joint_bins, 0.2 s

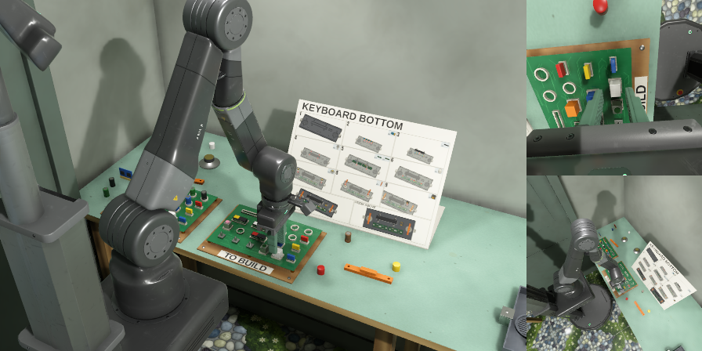R joints 14 42 117 0 21 77, 370 -143 54, 0 0 -100, -100 1 0, 32. Torso joints 496. Base. Camera -631 -663 1039, 72 40 -57, 47 -88 -2

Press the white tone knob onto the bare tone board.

108 117 120 128 148 148 73 128 128 128 128
